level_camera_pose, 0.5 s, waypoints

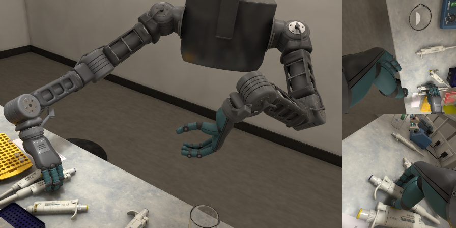R -291 635 688, -2 100 -2, 73 0 -68, 38, tips 15 21 124, 20 74 125, 4 74 125, -13 73 121. L 75 443 663, -94 32 10, -32 -95 -3, 51, tips 15 -14 124, 21 -80 126, 3 -79 125, -13 -80 122. Base. Camera 650, 5 48 87, 100 -9 0
R427659422498600498573500432038t500500500i500500500m500500500r500500500 L519611416406532510468405497051t500500500i500500500m500500500r500500500 B500500500

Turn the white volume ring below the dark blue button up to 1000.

R427656422499600498573500432039t500497500i500499500m500499500r500501500 L519611416406532510468405497050
